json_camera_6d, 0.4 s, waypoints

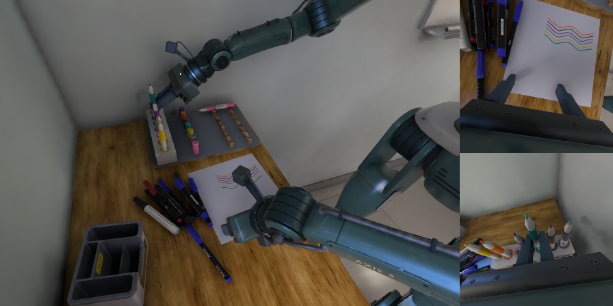R -199 -128 687, -80 58 18, -33 -67 67, 13. L 32 145 547, -25 29 92, 90 -28 33, 80. Base. Camera 501, 4 -71 -70
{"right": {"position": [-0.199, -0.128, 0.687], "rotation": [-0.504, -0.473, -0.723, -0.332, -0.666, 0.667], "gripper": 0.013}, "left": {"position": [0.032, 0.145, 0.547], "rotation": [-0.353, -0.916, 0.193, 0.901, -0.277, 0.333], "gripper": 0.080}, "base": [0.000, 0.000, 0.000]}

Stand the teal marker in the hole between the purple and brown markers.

{"right": {"position": [-0.199, -0.120, 0.695], "rotation": [-0.505, -0.472, -0.722, -0.332, -0.666, 0.668], "gripper": 0.000}, "left": {"position": [0.033, 0.151, 0.551], "rotation": [-0.354, -0.913, 0.201, 0.901, -0.276, 0.335], "gripper": 0.080}, "base": [0.000, 0.000, 0.000]}
